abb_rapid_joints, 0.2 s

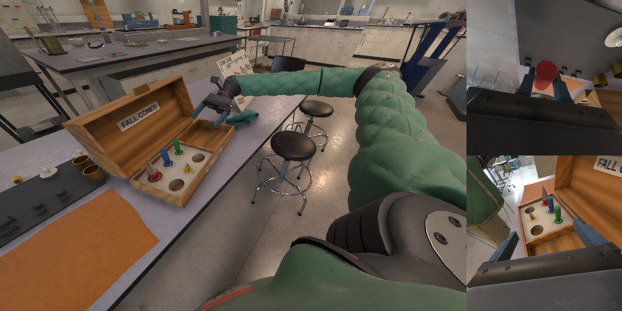R joints 101 60 -107 105 164 -70 -92, 673 -208 143, -41 84 -36, 90 43 0, 110. L joints 121 64 -123 94 125 -102 53, 690 496 131, -44 -22 -87, 45 -89 -1, 35. Torso joints 449. Base. Head -29 43. Camera 134 -39 464, 64 -35 -68, -48 -88 0
T_ROB_R: MoveAbsJ [101.0,60.5,-106.8,104.9,163.7,-70.5,-92.0], vmax, fine, tool0;
T_ROB_R: g_MoveTo 110.0;
T_ROB_L: MoveAbsJ [120.6,64.3,-123.4,93.7,125.1,-102.0,52.9], vmax, fine, tool0;
T_ROB_L: g_MoveTo 34.7;
Set_torso [449.5];
Set_base [0.0,0.0,0.0];
Set_head [-28.7,42.6];

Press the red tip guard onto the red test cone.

T_ROB_R: MoveAbsJ [101.0,60.5,-106.8,104.9,163.7,-70.5,-91.9], vmax, fine, tool0;
T_ROB_L: MoveAbsJ [123.8,65.5,-124.1,101.5,124.7,-98.2,59.1], vmax, fine, tool0;
T_ROB_L: g_MoveTo 25.1;
Set_torso [448.1];
Set_base [-0.1,0.0,0.0];
